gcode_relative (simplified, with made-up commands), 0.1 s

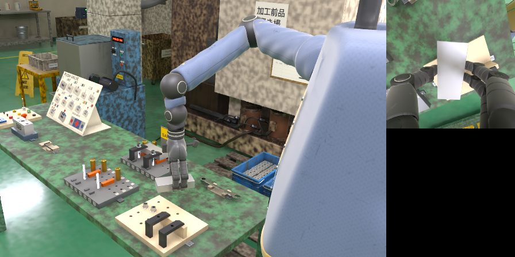R 586 -282 126, -2 0 -100, -66 75 1, 51, tips 0 -37 176, 15 36 178, -15 36 178. Base. Camera 49 773 825, 38 -84 -38, -90 -42 4

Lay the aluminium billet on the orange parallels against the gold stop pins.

G91 G1 X23.1 Y-3.2 Z1.9 A-0.1 B0.0 C-3.8 S36.0
